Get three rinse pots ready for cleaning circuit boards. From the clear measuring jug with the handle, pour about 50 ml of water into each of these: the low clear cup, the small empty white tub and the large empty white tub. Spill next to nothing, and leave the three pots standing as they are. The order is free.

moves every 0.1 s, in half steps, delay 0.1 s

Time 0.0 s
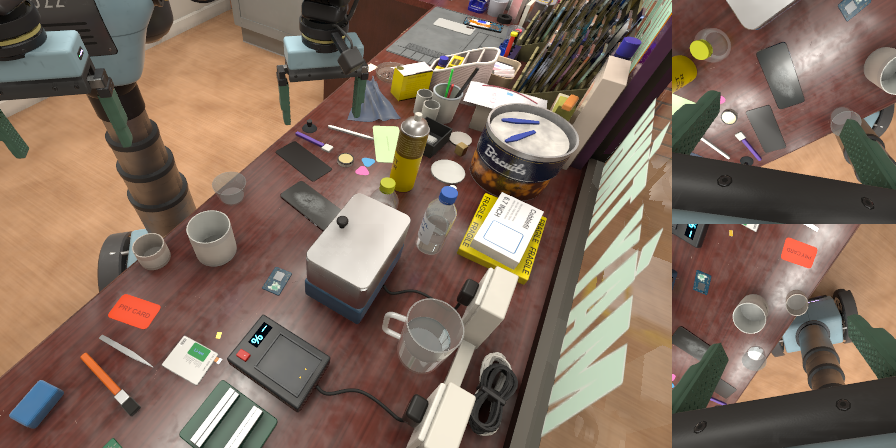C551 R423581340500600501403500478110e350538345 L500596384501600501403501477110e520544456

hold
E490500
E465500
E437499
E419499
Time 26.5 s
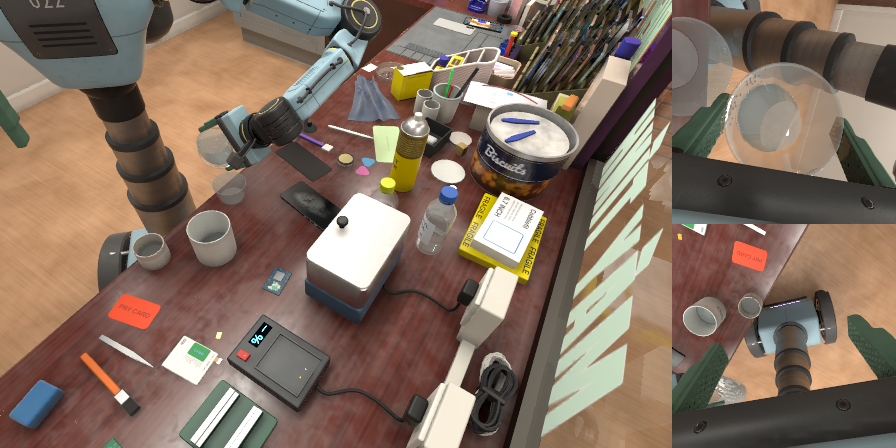C551 R392581338500600501403500478110e318540341 L441640414427560533450421534090e516590459

hold
hold
hold
L498500499
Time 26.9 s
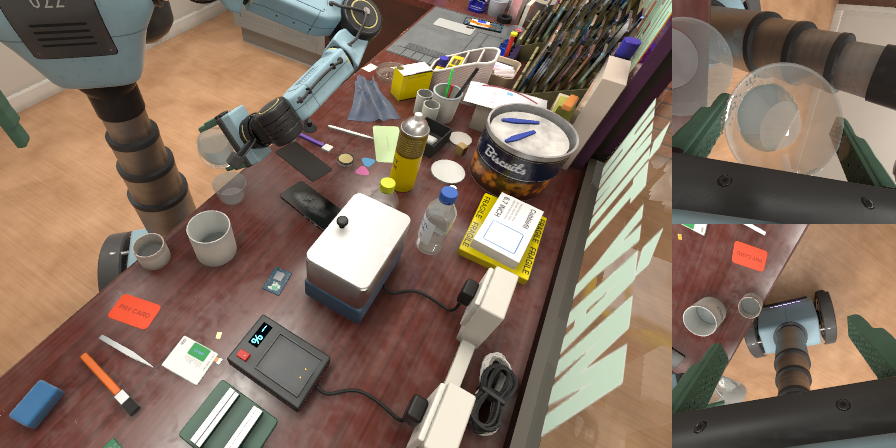C551 R392581338500600501403500478110e318540341 L441640413428560533450421534090e516590459

hold
L498498499
hold
hold
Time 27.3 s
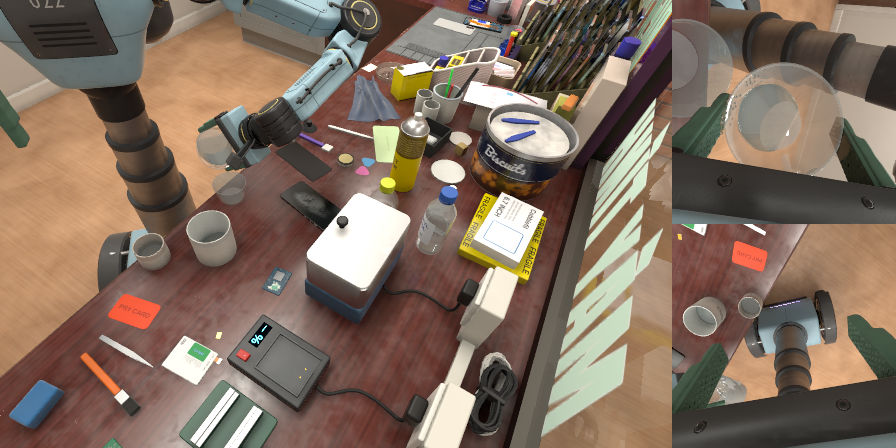C551 R392581338500600501403500478110e318540341 L440640413428560533450421534090e516591458

hold
hold
hold
hold
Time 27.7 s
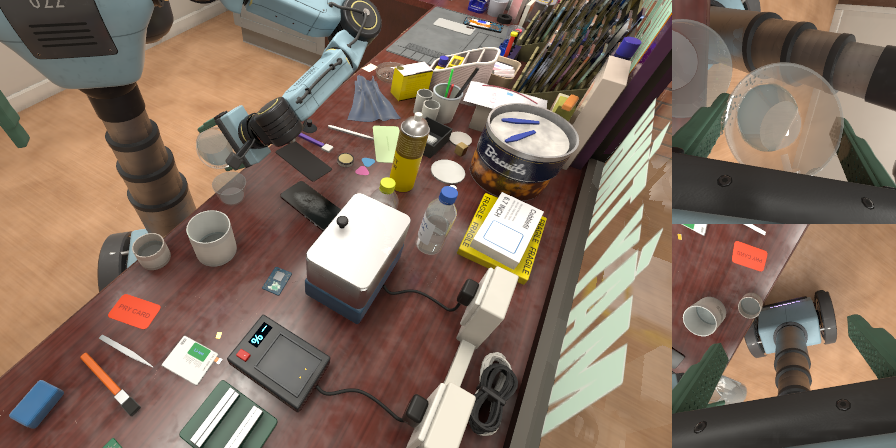C551 R392581338500600501403500478110e318540341 L440640413428560533450421534090e516591458

hold
L502508496512500506500
L505516494526500511500
L504510493531500514500
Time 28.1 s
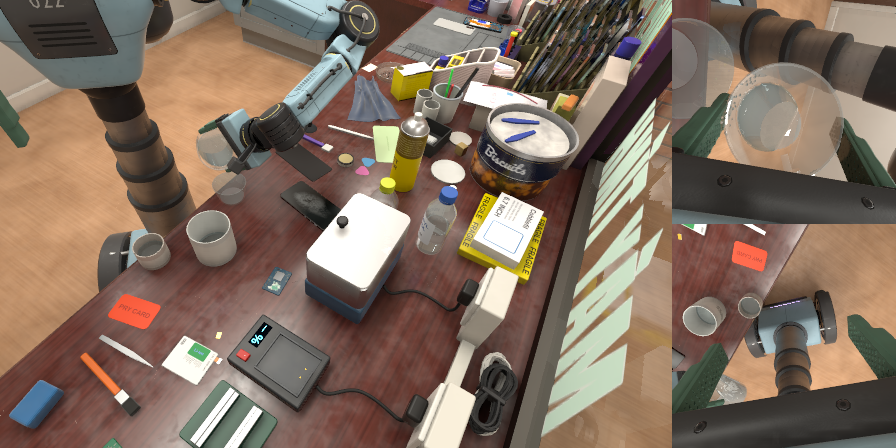C551 R392581338500600501403500478110e318540341 L441642413426556537452417529090e515593458

L502500492528500515500
L501498494518500509500
L501498498510500503500
L502498501506500501500
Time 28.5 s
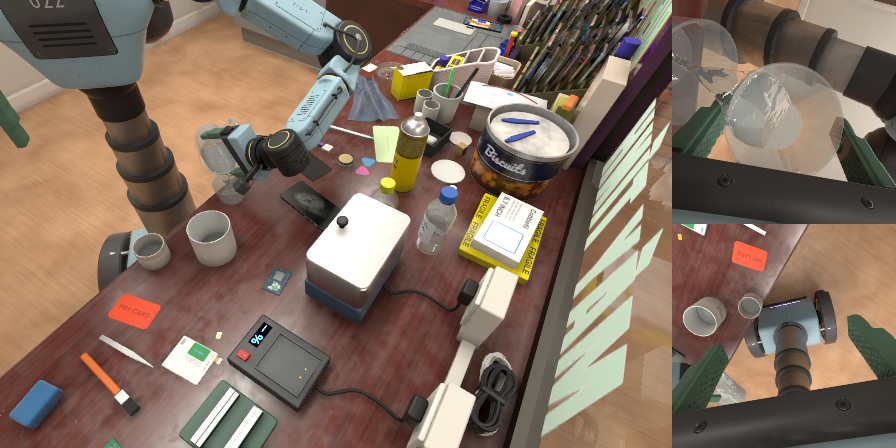C551 R392581338500600501403500478110e318540341 L441642411422542546459410514090e511602454

L501498498505500503500
hold
L501498498504500502500
L501498498505500503500
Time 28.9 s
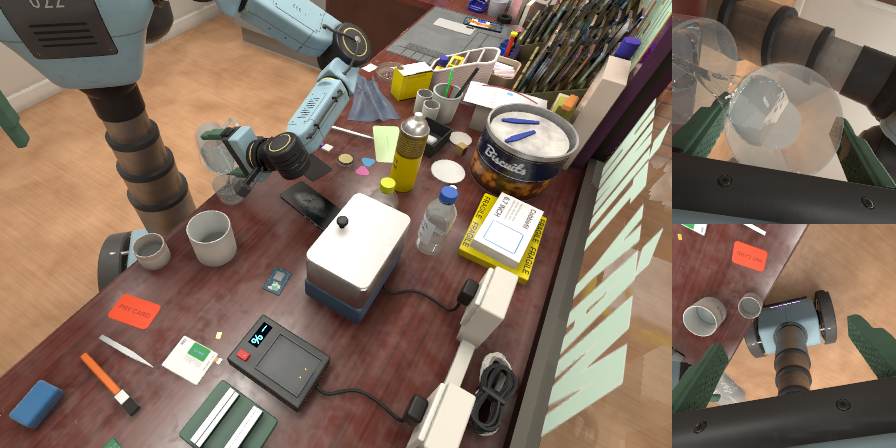C551 R392581338500600501403500478110e318540341 L441642411421540547461409511090e511602453

L500498500
L498500504489500494500
L496502507474500489500
L495500509474500489500
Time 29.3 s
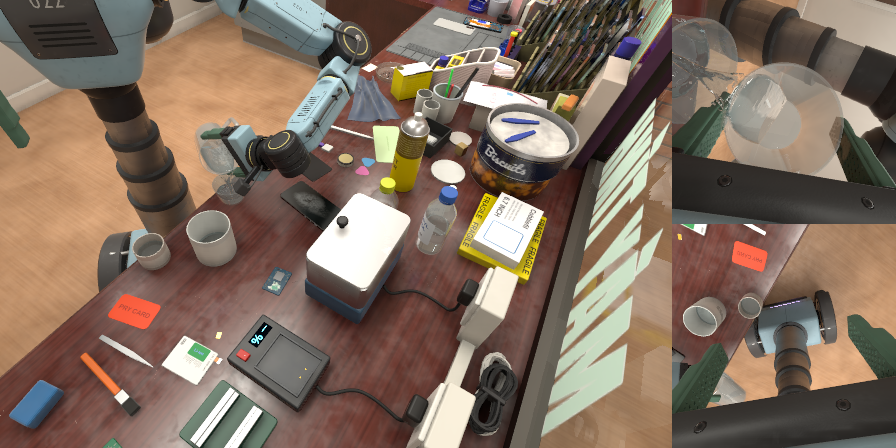C551 R392581338500600501403500478110e318540341 L441642411422544545458411516090e511602454

L499496506480500492500
hold
L500498500
hold
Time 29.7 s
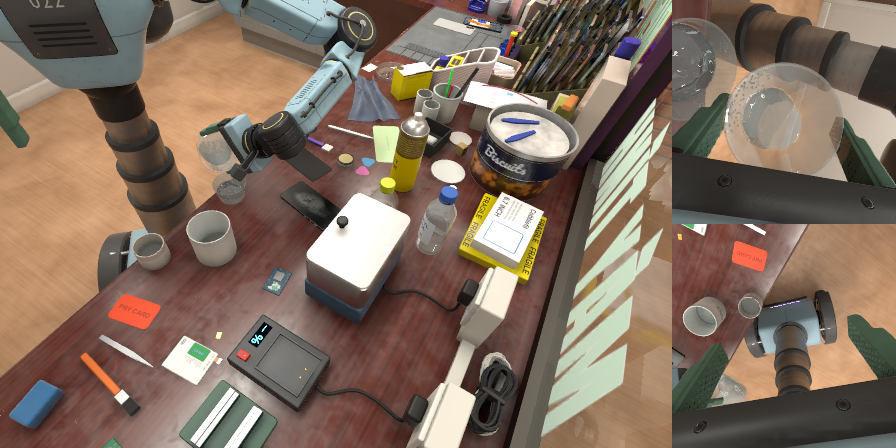C551 R392581338500600501403500478110e318540341 L441642413425554539454416527090e514596457

hold
hold
L500500500500500500500
hold
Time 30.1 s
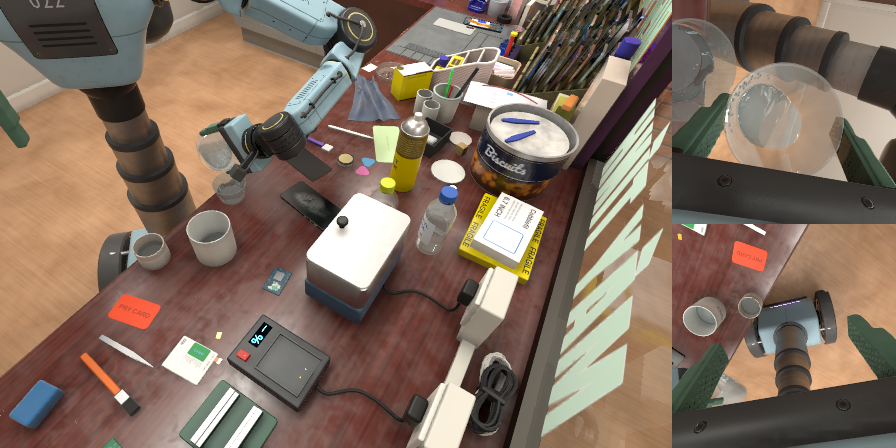C551 R392581338500600501403500478110e318540341 L441642413425554539454416527090e514596457

hold
hold
hold
hold
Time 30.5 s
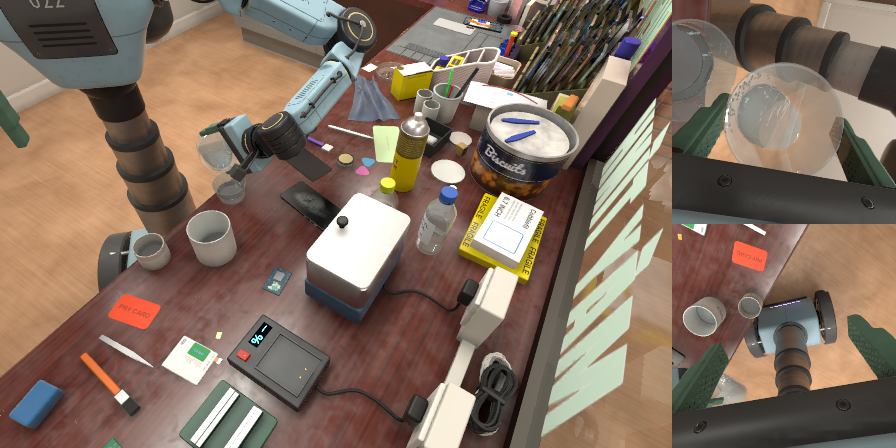C551 R392581338500600501403500478110e318540341 L441642413425554539454416527090e514596457

hold
hold
hold
hold
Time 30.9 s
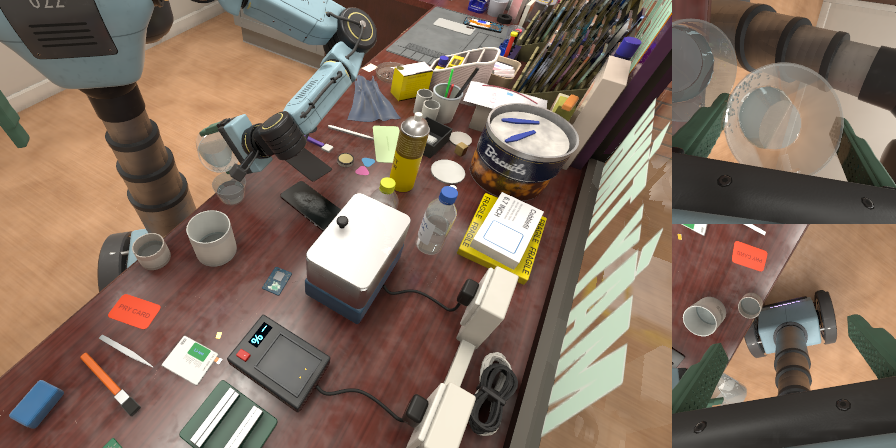C551 R392581338500600501403500478110e318540341 L441642413425554539454416527090e514596457

hold
hold
hold
hold
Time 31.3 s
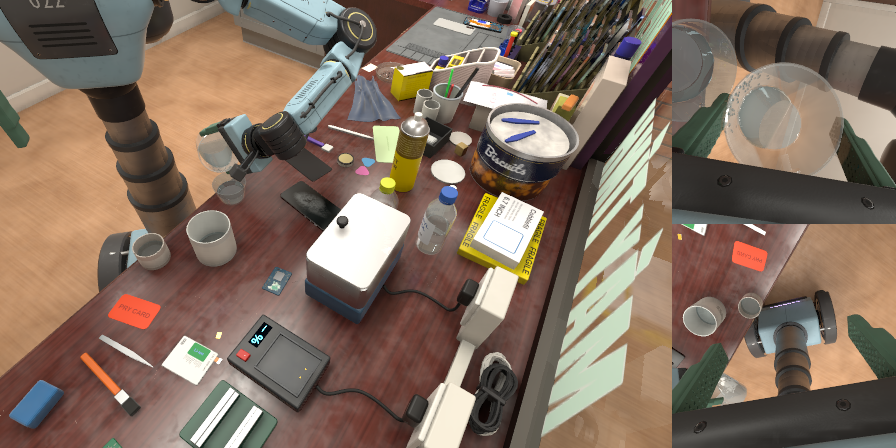C551 R392581338500600501403500478110e318540341 L441642413425554539454416527090e514596457

hold
hold
hold
hold
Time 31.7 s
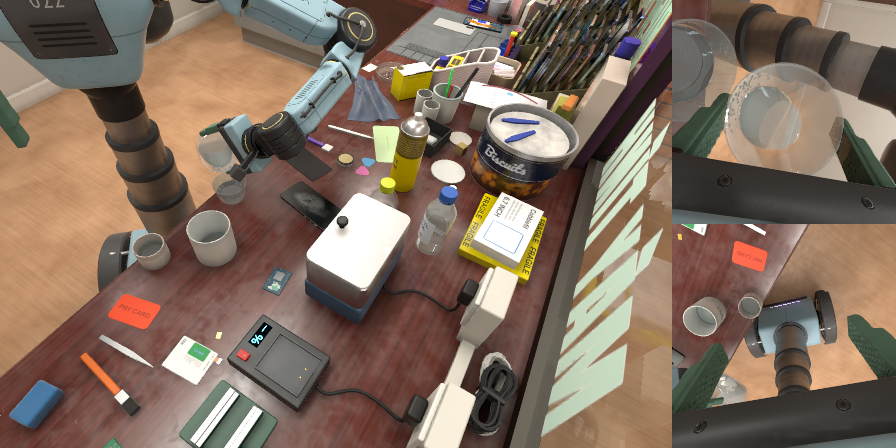C551 R392581338500600501403500478110e318540341 L441642413425554539453416527090e514596457

Le490516511
Le479534518
Le473542522
Le468546522
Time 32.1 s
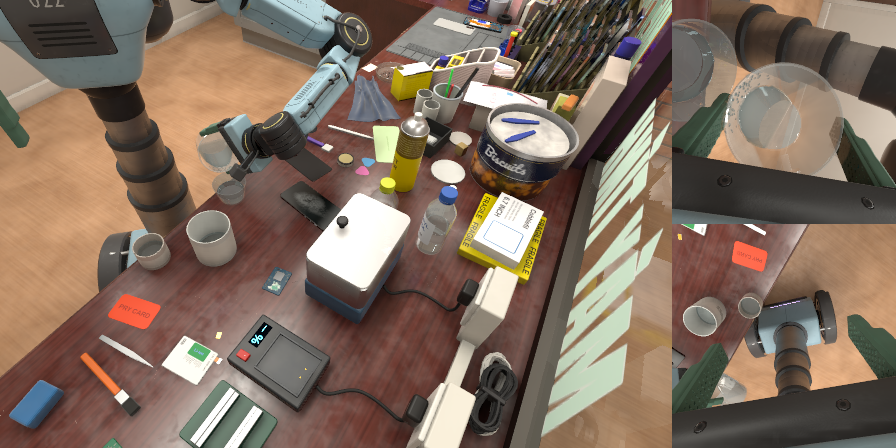C551 R392581338500600501403500478110e318540341 L441642413425554539454416527090e512599459

Le465548520
L500498500e464546517
L504490497500500500500e478526511
L510482494496500498500e499502502
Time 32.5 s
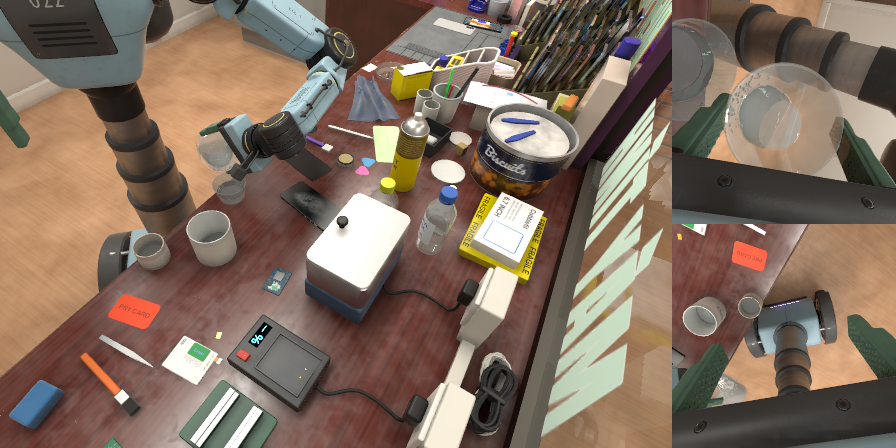C551 R392581338500600501403500478110e318540341 L441641412425554538453416527090e503610463

L523468483493498496500
L535454471489496494500
L549442458484492492500
L559438447479488489500
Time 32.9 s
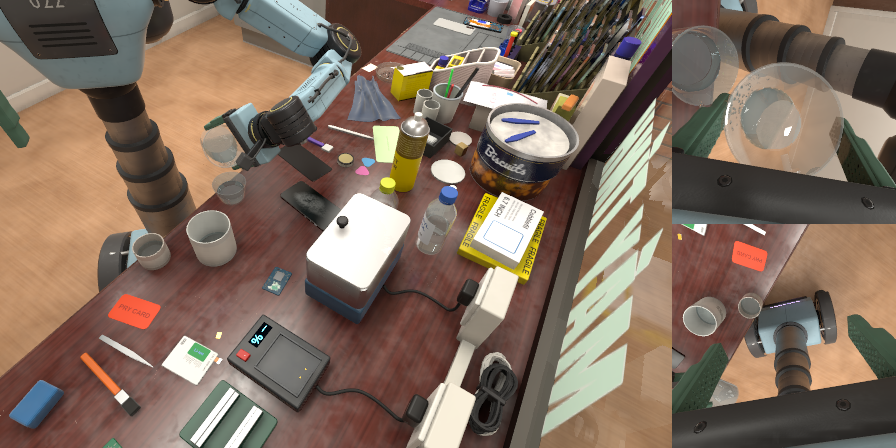C551 R392581338500600501403500478110e318540341 L449632406427561531448421533090e508605462

L565440441477482488500
L563448440477478488500
L558454440480474487500
L554458445482472486500
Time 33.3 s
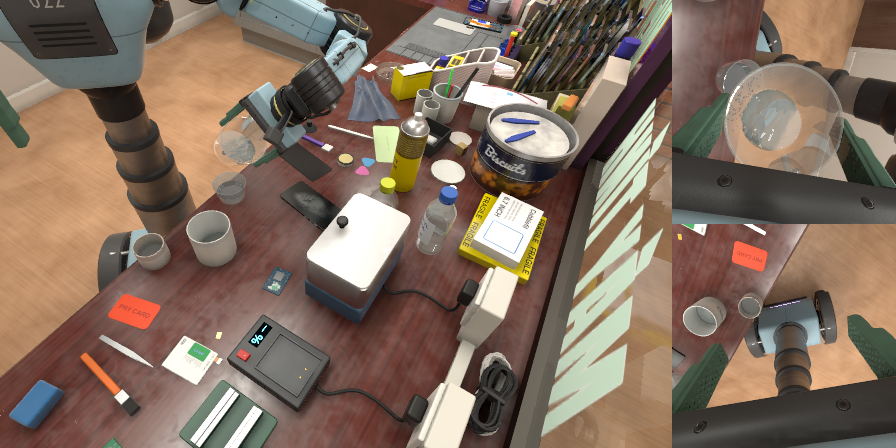C551 R392581338500600501403500478110e318540341 L461621395430571510437432537090e512598461

L551462446482472486500e504492500
L549464445483472484500
L547464445485470485500
L546466447487470486500
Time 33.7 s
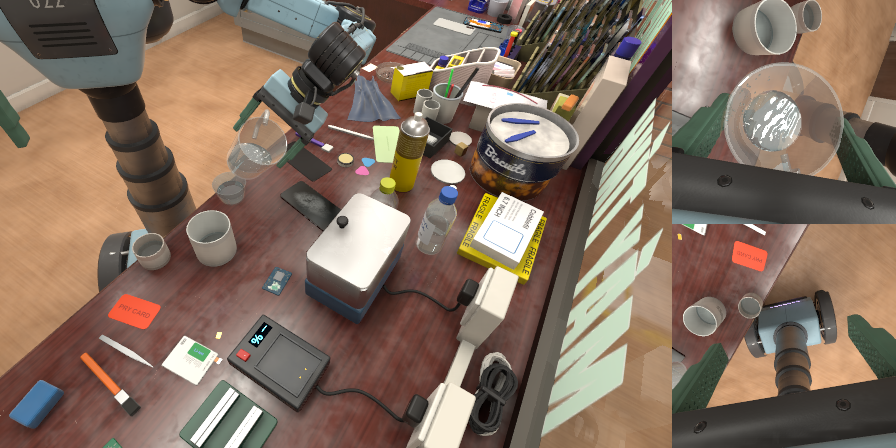C551 R392581338500600501403500478110e318540341 L472613383439578486422445529090e514595461

L546466447490470485500
L544466446490470484500
L544468446490470484500
L547468445490468484500
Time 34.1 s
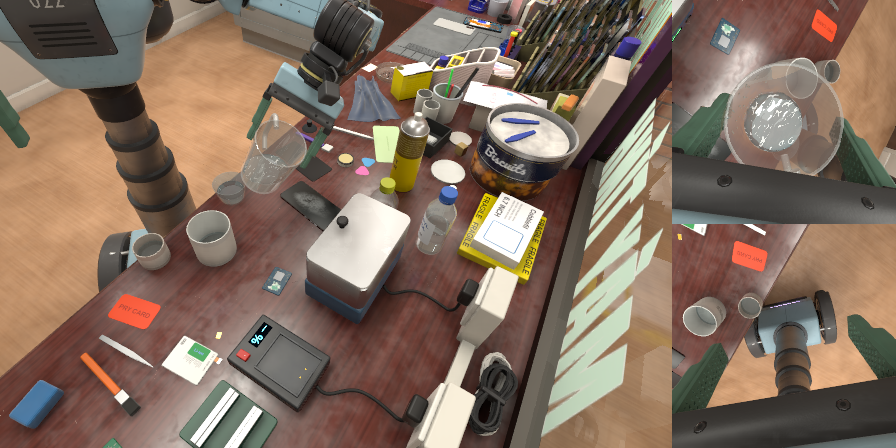C551 R392581338500600501403500478110e318540341 L484605370457583465410458512090e517587458

L546468447490468484500
L546468447493470483500
L546470447495472484500e515444472
L547470450495472484500e506484463
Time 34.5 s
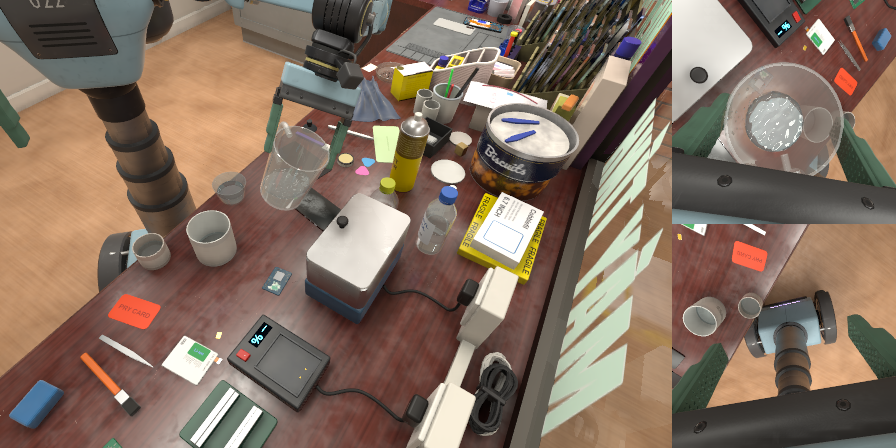C551 R392581338500600501403500478110e318540341 L493599359475585454405470494090e520578455

L548474448496470482500e499516445
R500500500 L551480446499470481500e494530434
L552490444499470481500
L555502443499470481500
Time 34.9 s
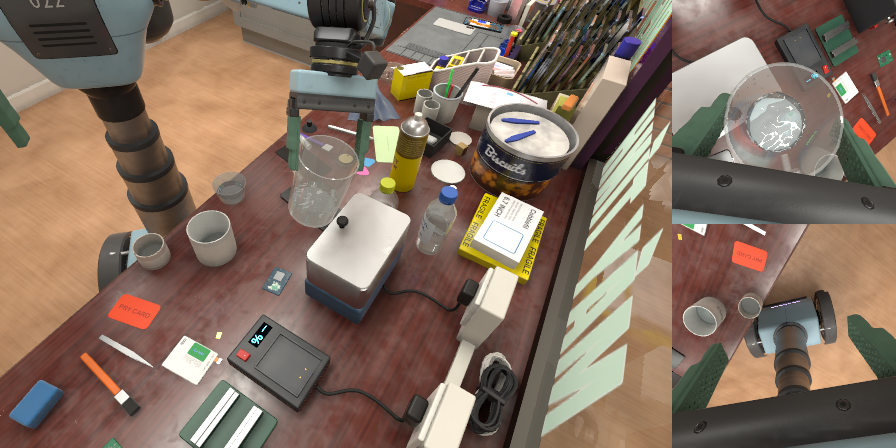C551 R392581338500600501403500478110e318540341 L504594348498586449405482473090e521579443

L559514443501470480500
L562520442503470481500
L567524436502470483500
L575524431502470488500
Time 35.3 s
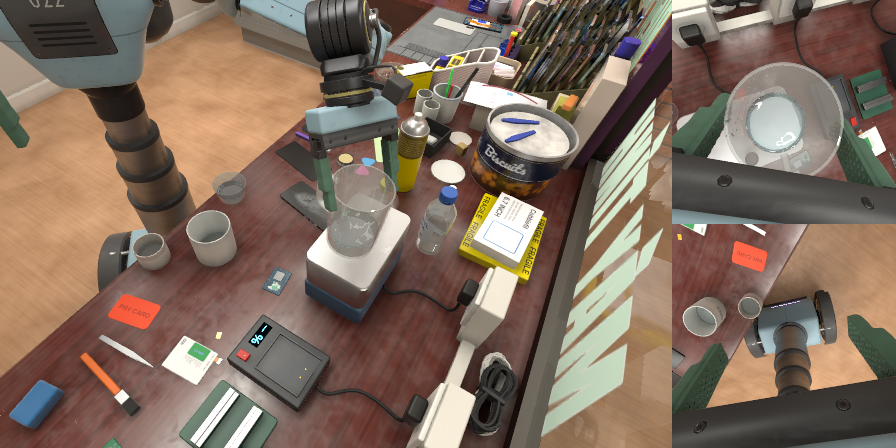C551 R392581338500600501403500478110e318540341 L518597335523585452413496451090e517584429

L576530432501472494500
L575538435501474498500
L567556440500480500500
L558572449500486500500
